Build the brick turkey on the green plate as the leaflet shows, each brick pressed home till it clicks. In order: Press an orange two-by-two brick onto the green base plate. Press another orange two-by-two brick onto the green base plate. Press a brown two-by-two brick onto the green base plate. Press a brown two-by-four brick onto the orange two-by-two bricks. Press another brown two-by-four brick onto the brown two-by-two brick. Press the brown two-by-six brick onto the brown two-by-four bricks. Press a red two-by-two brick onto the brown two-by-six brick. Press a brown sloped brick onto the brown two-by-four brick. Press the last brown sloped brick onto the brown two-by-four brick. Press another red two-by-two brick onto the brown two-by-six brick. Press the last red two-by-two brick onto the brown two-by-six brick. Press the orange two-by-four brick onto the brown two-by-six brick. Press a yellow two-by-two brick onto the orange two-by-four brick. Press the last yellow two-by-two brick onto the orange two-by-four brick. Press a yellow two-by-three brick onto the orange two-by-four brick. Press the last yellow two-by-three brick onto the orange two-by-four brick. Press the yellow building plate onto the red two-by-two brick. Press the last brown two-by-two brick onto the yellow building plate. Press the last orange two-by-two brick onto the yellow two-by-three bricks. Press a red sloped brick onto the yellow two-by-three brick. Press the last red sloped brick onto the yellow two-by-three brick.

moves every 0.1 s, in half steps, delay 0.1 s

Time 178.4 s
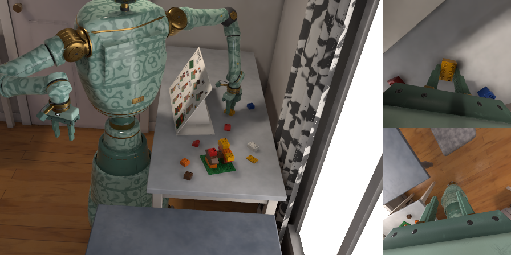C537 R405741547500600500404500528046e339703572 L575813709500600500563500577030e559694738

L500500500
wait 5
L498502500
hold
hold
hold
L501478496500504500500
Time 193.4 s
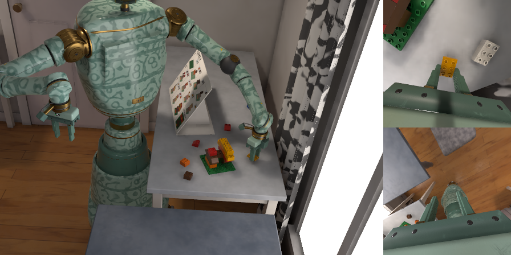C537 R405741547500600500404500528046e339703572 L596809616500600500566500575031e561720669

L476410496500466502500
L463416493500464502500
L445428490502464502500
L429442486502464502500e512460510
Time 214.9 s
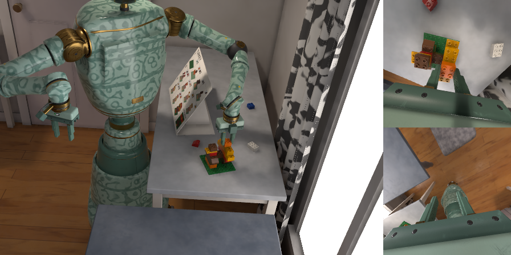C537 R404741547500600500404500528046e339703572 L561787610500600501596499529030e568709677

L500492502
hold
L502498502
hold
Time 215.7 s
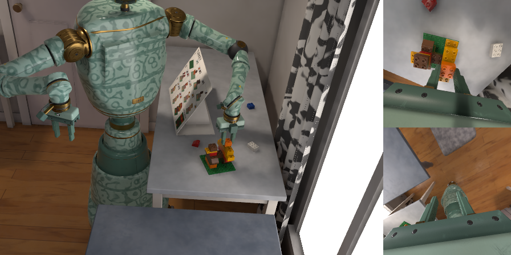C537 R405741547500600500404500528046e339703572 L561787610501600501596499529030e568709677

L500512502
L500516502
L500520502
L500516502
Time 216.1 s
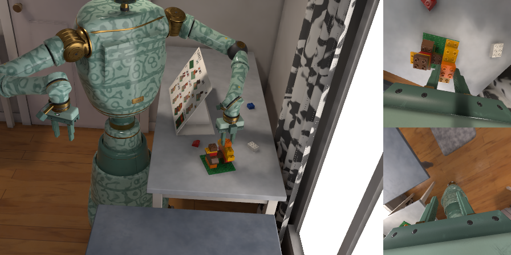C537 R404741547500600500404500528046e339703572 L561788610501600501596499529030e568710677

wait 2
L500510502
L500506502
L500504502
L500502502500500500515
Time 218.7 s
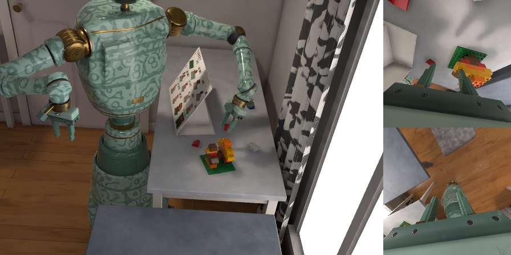C537 R405741547500600500404500528046e339703572 L559787637461590480530492405054e568707712

L448518517499568520500
L448516509499558516500
L447516503500534510500
L450516497
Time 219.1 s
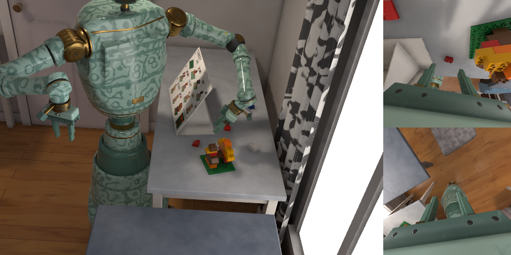C537 R405741547500600500404500528046e339703572 L548791641444583502482490402054e568714703

L452518496
L452520494500500500500
L455524492
L458526495
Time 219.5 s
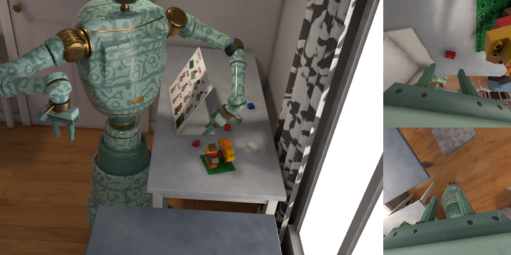C537 R405741547500600500404500528046e339703572 L537796640443582505477490403054e566718701

L468528496
L480530499e494512489
L492524499
L500514500
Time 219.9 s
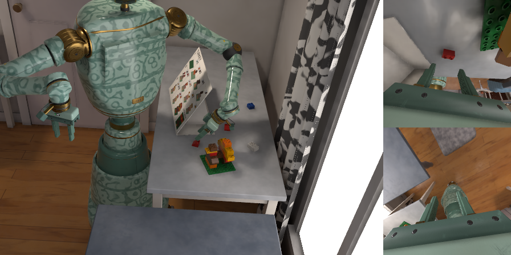C537 R405741547500600500404500528046e339703572 L530802639443582505477490403054e565722698

L500508502
hold
hold
hold
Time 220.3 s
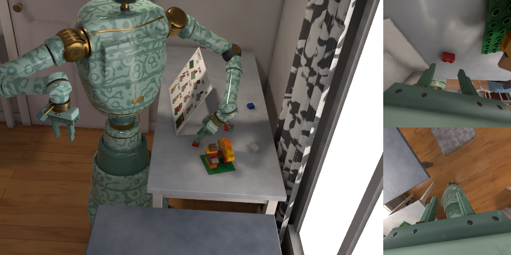C537 R405741547500600500404500528046e339703572 L530804639443582505477490403054e564723697

hold
L500502500
L498508500500502500500
L498516500
L500522500
L500522500
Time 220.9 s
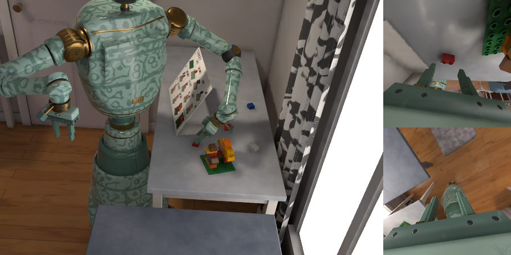C537 R405741547500600500404500528046e339703572 L530806639443582506476490403054e564724697

L500520502
L500516502
L500510500
L500506500
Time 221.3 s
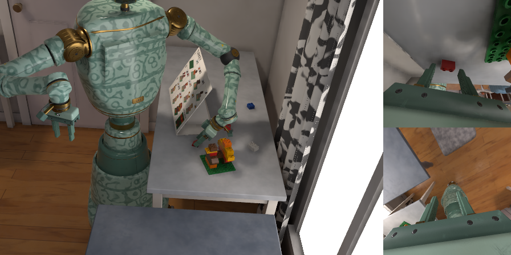C537 R405741547500600500404500528046e339703572 L530811639443582506476490403054e562726695

hold
L500500500
L500500500500500500460
L500500500500500500460
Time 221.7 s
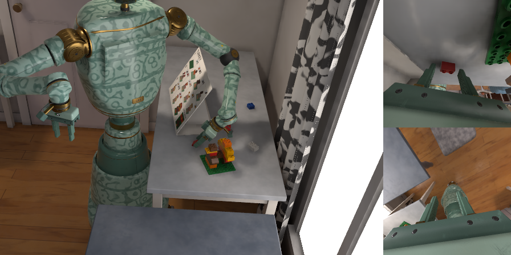C537 R405741547500600500404500528046e339703572 L530812639443582506476490403054e562727695

L500500500500500500460
hold
hold
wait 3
L501488494
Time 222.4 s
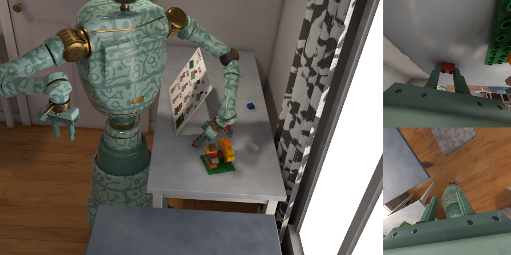C537 R405741547500600500404500528046e339703572 L530812639443582506476490403031e562727695

L502478486
L502490478
L502506476
L503512484
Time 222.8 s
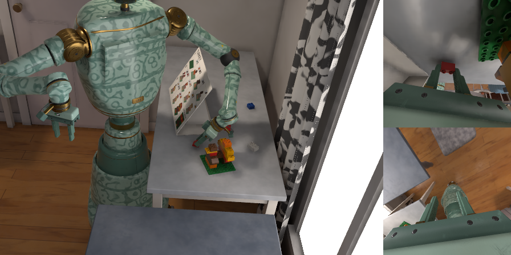C537 R405741547500600500404500528046e339703572 L530810635443582506476490403031e562726693

L501510496498498500500
hold
L500500502500500500523
L500500500
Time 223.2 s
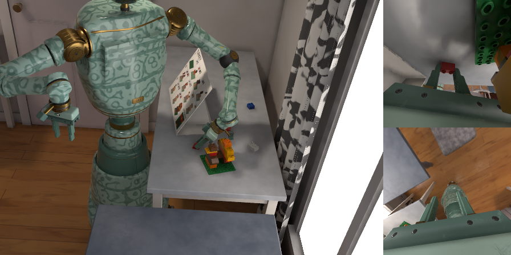C537 R405741547500600500404500528046e339703572 L531812634443582505477490403031e561728691

hold
hold
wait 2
L500476500500500498504
L500454500
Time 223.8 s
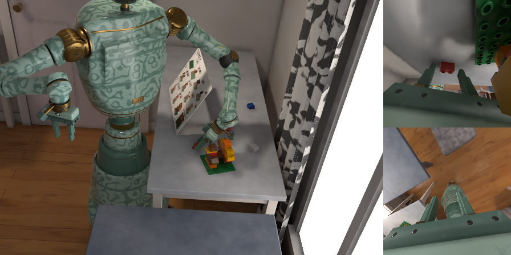C537 R405741547500600500404500528046e339703572 L531812634442582505477490403054e561728691

L500450500
L500460502500500502500
L500476500
hold
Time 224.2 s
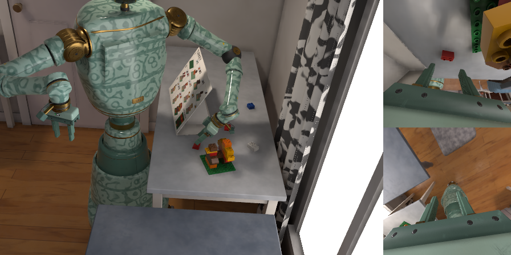C537 R405741547500600500404500528046e339703572 L531802634443582505477490403058e564723694

hold
hold
Le507488493
Le513474484
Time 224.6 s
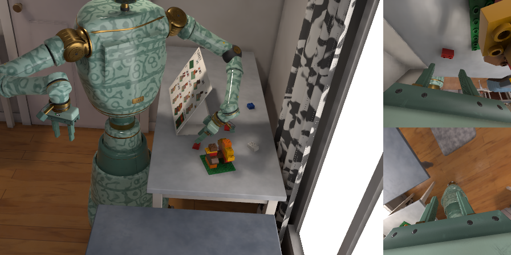C537 R405741547500600500404500528046e339703572 L531801634443582505477490403058e564722694

Le514468480
Le512468480
Le512468478
L502498500e510468475
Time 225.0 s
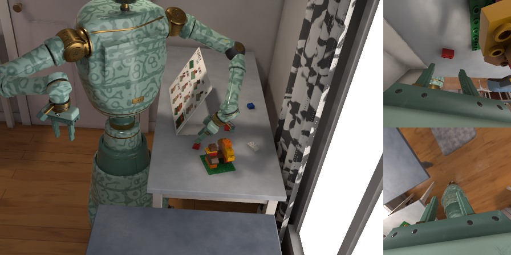C537 R405741547500600500404500528046e339703572 L530801634442582505477490403058e567716690

Le508468475
L502500500500500498500e505476481
Le504486490
hold
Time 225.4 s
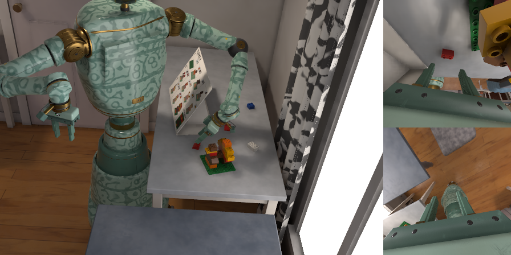C537 R405741547500600500404500528046e339703572 L531801634443582505477490403058e569710685

L500498500
hold
hold
L500504502499502482500
L502508502495504457500
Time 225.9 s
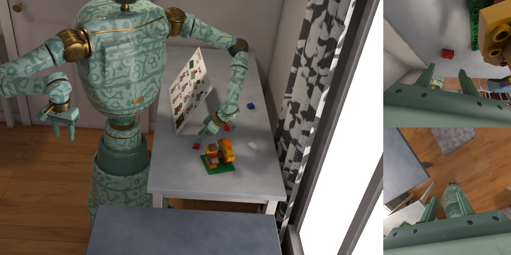C537 R405741547500600500404500528046e339703572 L531802634448585506476491403058e569708684

L498508502494504442500e504468478
L494510501492504440500e497492473
L496514499491504446500e493508470
L503516496493502456500
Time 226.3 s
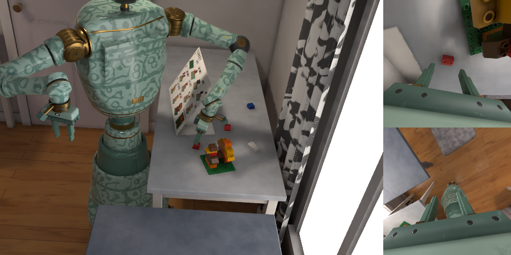C537 R405741547500600500404500528046e339703572 L530804634483599502471497404058e570705681

L505512497497502473500
L502508500498500489500
L502506502
hold
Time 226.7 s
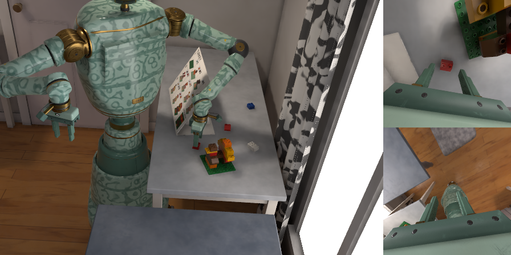C537 R405741547500600500404500528046e339703572 L531807634500600500471500404058e568707676

hold
hold
hold
L498510502500498500500
L497520504500496500500
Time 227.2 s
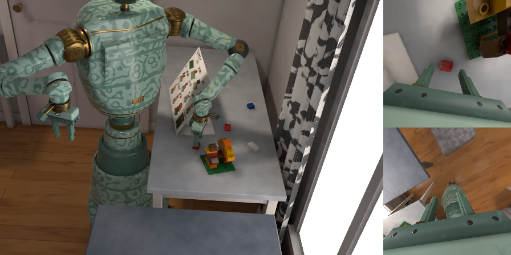C537 R405741547500600500404500528046e339703572 L531807634500600500471500404058e568707676

L497524504500496500500
L498522502
L498518502
L500514500500500500460
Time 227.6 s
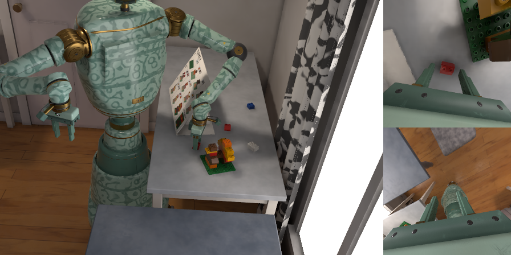C537 R405741547500600500404500528046e339703572 L530812634500600500473500404058e567711675

L502508500500500500460
L500502500500500500460
L500500500500500500470
hold
hold
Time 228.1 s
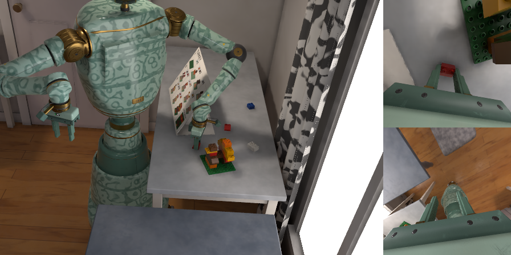C537 R405741547500600500404500528046e339703572 L530814634500600500473500404030e566712675

L502478500500510500500e506492511
L507454497500522500500e511480520
L522436490500536500500e515462519
L538426480500546500500
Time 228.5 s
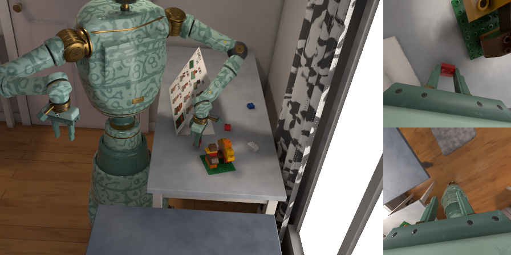C537 R405741547500600500404500528046e339703572 L532807634500600500462500408030e568710677

L548426472502548500500
L554430469502548500500
L558434468500548500500
L561438466500548500500
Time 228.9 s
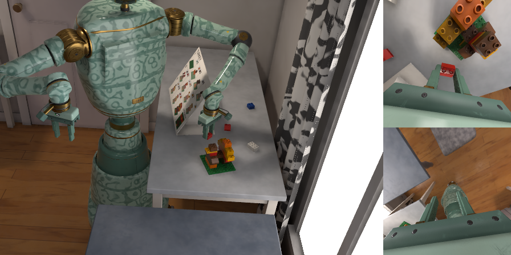C537 R405741547500600500404500528046e339703572 L542791627500600500431500428030e571698680

L563440466500550498500
L561448466500548498500
L547484474500544500500
L529518483500538500500
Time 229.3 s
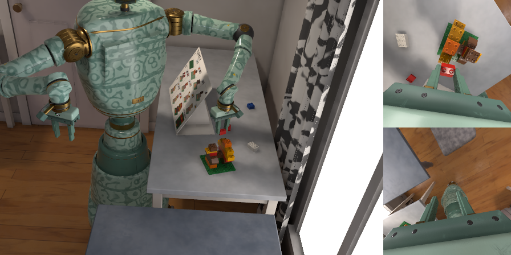C537 R405741547500600500404500528046e339703572 L557780620500600500408500462030e572691681

L514530492500522500500
L502526498
L500516502
hold
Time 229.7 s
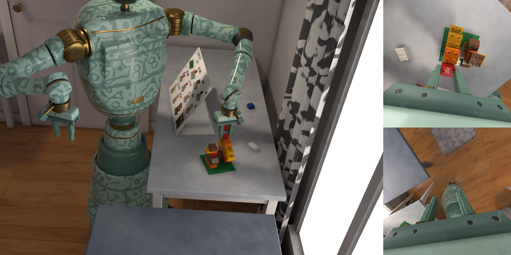C537 R405741547500600500404500528046e339703572 L558786619500600500404500471030e571695679

hold
hold
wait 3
L499500494
L500504490
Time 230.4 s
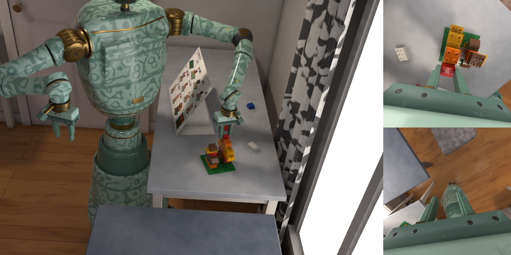C537 R405741547500600500404500528046e339703572 L558786618500600500404500471030e571695679

L499506492
L500504498
L500504500
L500506502
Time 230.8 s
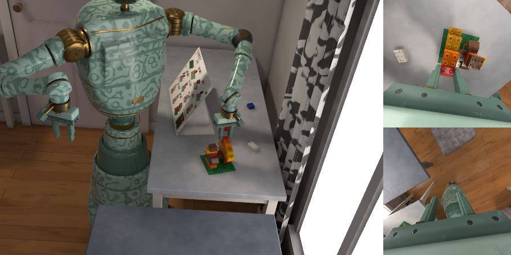C537 R405741547500600500404500528046e339703572 L559787617500600500404500471030e571696678

L498506502
L500506500
L500508500
hold
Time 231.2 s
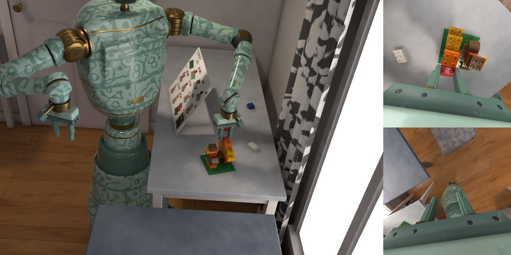C537 R405741547500600500404500528046e339703572 L559787617500600500404500471030e571696678

hold
L500510500
L500514500
hold
hold
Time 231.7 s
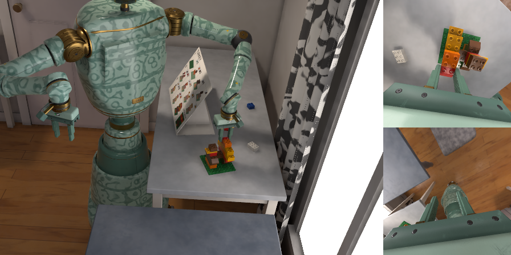C537 R405741547500600500404500528046e339703572 L559788617500600500404500471030e570697677

hold
L500506500
L500504500
hold
L500502500498500500515
hold
L500498498
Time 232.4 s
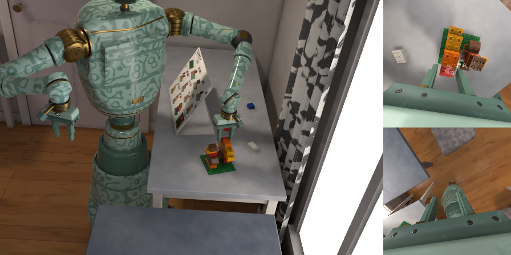C537 R405741547500600500404500528046e339703572 L559789617500600500404500471045e571697678

hold
L500494500
L500478502500492500500
L506462503500480500500
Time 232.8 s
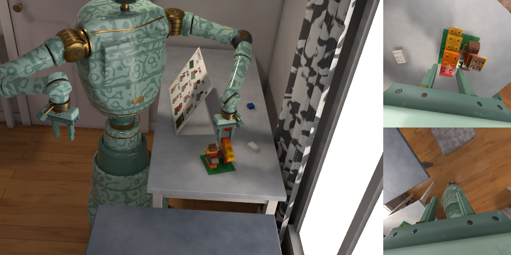C537 R405741547500600500404500528046e339703572 L559786617500600499405500468045e571695678

L531458507500458500500e505470515
L559466512500436500512e506472523
L574484517500426500500e504486521
L579502524502426500500e503498519
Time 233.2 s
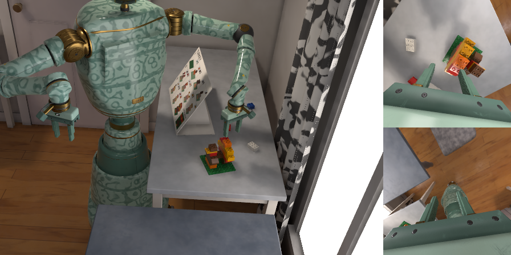C537 R405741547500600500404500528046e339703572 L570779619500600499427500431057e572690683

L570516539500426500500e503504527
L555522554500426500500e503504539
L531526568500426498500
L511528577500426498500
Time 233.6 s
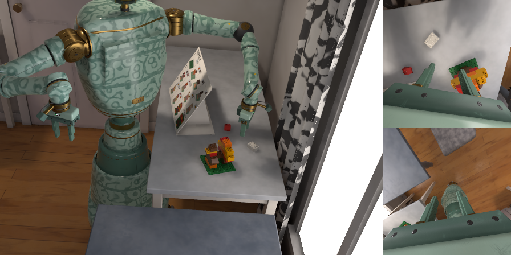C537 R405741547500600500404500528046e339703572 L581783628500600500470500405057e573691688

L494528580500426500500
L484528580500426500500e494514570
L478528579500428500500
L476528579500426500500
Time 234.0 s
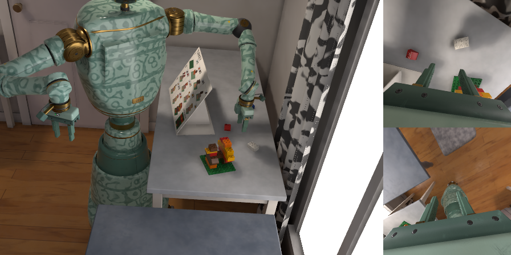C537 R405741547500600500404500528046e339703572 L579790648500600500533500406057e572693706

L472528576500426500500e487510563
L472526576500426500500e483514562
L472530576502426500500
L475534573500426500500
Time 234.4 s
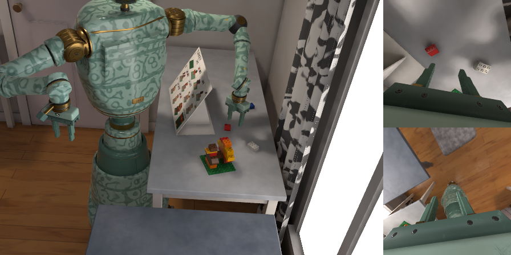C537 R405741547500600500404500528046e339703572 L573797665500600500579500439057e568696720

L480536559500426500500
L485538542500430500500
L492534523500444500500
L497524508500464500500
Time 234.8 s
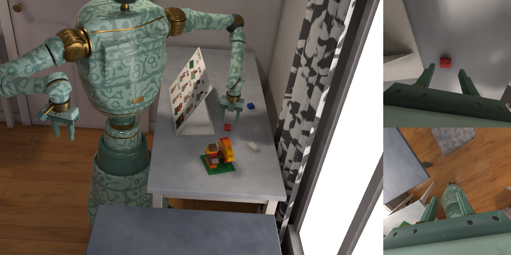C537 R405741547500600500404500528046e339703572 L570804674500600500598500482057e566697724

L500512502500482500500
hold
L498500500
hold
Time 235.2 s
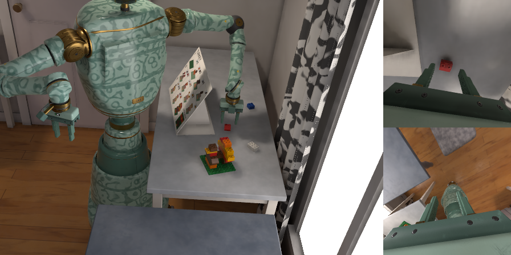C537 R405741547500600500404500528046e339703572 L570807675500600500600500494057e566698723

hold
hold
L496510497500502500500
L492520497500504500500
L494522499
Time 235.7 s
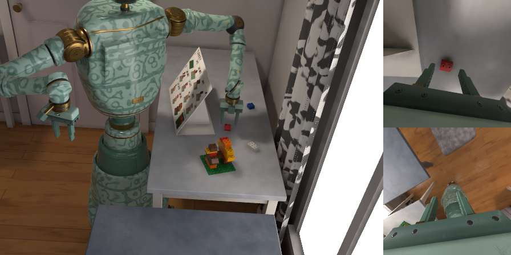C537 R405741547500600500404500528046e339703572 L569808674500600500600500493057e567699722

L498522500
L500520500
L500514500500500500460
L500506500500500500460
